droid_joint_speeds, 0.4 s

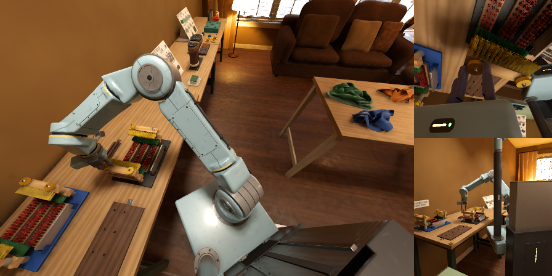R joints -14 45 53 96 -60 71 -116, 416 393 940, -1 0 -100, -5 -100 0, 27. Torso joints 486. Camera 4 150 1464, 52 -28 -81, -47 -88 0

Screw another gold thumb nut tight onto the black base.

[-0.23, -0.17, -0.39, 0.03, 0.38, -0.22, 0.96, 0.99, 0.002]
